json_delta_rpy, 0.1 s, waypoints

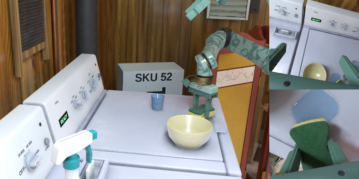R 425 -154 43, 0 -1 -100, 72 -69 0, 49. L 509 123 460, 69 0 -73, 0 -100 0, 110. Camera 546 1168 571, 11 -94 -32, -99 -12 3

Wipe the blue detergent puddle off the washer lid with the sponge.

{"right": {"position": {"x": -0.2, "y": 14.8, "z": -0.3}, "rotation": {"roll": 0.0, "pitch": 0.0, "yaw": 9.0}, "grip": 0.43}, "left": {"position": {"x": -0.6, "y": 0.0, "z": -0.6}, "rotation": {"roll": -0.1, "pitch": 0.7, "yaw": 0.0}}}
